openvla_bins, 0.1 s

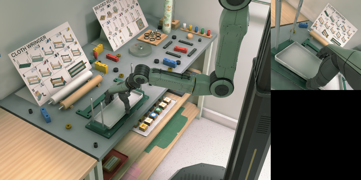R -86 81 1638, 0 79 61, -84 -33 43, 96, tips 20 0 149, 27 114 150, 5 114 150, -16 114 145. Base. Camera 1119, 0 -79 -62

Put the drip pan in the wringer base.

128 129 129 128 128 128 179 128 128 128 128 128 128 128 128 128 128 128 128 128 128 128
